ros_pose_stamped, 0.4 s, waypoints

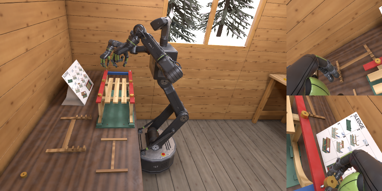R 504 -211 250, 0 0 -100, 71 70 0, 18, tips 16 29 124, 25 62 126, 6 62 125, -10 43 56, -22 41 51. L 364 401 480, 1 0 -100, -99 -17 -1, 33, tips 16 -23 124, 24 -71 126, 7 -71 125, -10 -40 66, -21 -39 60. Base. Camera 355 1404 831, -13 -87 -48, -99 10 7
right_pose: {position: {x: 0.5041, y: -0.2109, z: 0.2504}, orientation: {x: -0.384, y: -0.923, z: 0.001, w: 0.002}}
right_gripper: {position: 0.0178}
right_thumb: {thumb_x: 0.0156, thumb_y: 0.0293, thumb_z: 0.1244}
right_index: {index_x: 0.0251, index_y: 0.0619, index_z: 0.1263}
right_middle: {middle_x: 0.0056, middle_y: 0.0623, middle_z: 0.1254}
right_ring: {ring_x: -0.0099, ring_y: 0.0428, ring_z: 0.0556}
right_little: {little_x: -0.0217, little_y: 0.0415, little_z: 0.0510}
left_pose: {position: {x: 0.3639, y: 0.4011, z: 0.4799}, orientation: {x: -0.764, y: 0.645, z: -0.001, w: 0.004}}
left_gripper: {position: 0.0326}
left_thumb: {thumb_x: 0.0156, thumb_y: -0.0232, thumb_z: 0.1241}
left_index: {index_x: 0.0238, index_y: -0.0710, index_z: 0.1255}
left_middle: {middle_x: 0.0065, middle_y: -0.0705, middle_z: 0.1251}
left_ring: {ring_x: -0.0099, ring_y: -0.0404, ring_z: 0.0657}
left_little: {little_x: -0.0215, little_y: -0.0386, little_z: 0.0597}
base: {forward: 0.0000, left: 0.0000, turn_left: 0.000}

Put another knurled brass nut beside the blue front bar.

right_pose: {position: {x: 0.5035, y: -0.2111, z: 0.2470}, orientation: {x: -0.386, y: -0.922, z: 0.003, w: 0.001}}
right_gripper: {position: 0.0028}
right_thumb: {thumb_x: 0.0174, thumb_y: 0.0429, thumb_z: 0.1205}
right_index: {index_x: 0.0222, index_y: 0.0527, index_z: 0.1233}
right_middle: {middle_x: 0.0063, middle_y: 0.0580, middle_z: 0.1239}
right_ring: {ring_x: -0.0100, ring_y: 0.0430, ring_z: 0.0553}
right_little: {little_x: -0.0211, little_y: 0.0407, little_z: 0.0518}
left_pose: {position: {x: 0.3637, y: 0.4009, z: 0.4799}, orientation: {x: -0.764, y: 0.645, z: -0.001, w: 0.005}}
left_gripper: {position: 0.0327}
left_thumb: {thumb_x: 0.0160, thumb_y: -0.0234, thumb_z: 0.1249}
left_index: {index_x: 0.0238, index_y: -0.0709, index_z: 0.1255}
left_middle: {middle_x: 0.0062, middle_y: -0.0711, middle_z: 0.1258}
left_ring: {ring_x: -0.0099, ring_y: -0.0406, ring_z: 0.0650}
left_little: {little_x: -0.0210, little_y: -0.0391, little_z: 0.0593}
base: {forward: 0.0000, left: 0.0001, turn_left: 0.000}
